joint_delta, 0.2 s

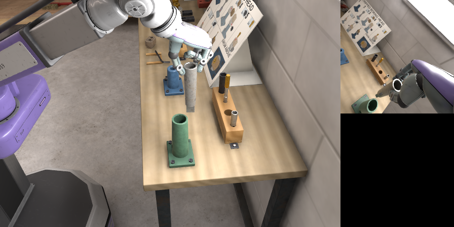R joints 12 119 141 25 -90 -38, 672 -46 284, 1 0 -100, 85 53 1, 25, tips 15 27 122, 24 66 123, 6 67 123, -8 28 64, -17 31 56. Torso joints 486. Camera 721 -673 705, -12 74 -67, 99 13 -3

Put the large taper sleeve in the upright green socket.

R529500503543455425486t503517494i498490498m500493497r500500498l500500502
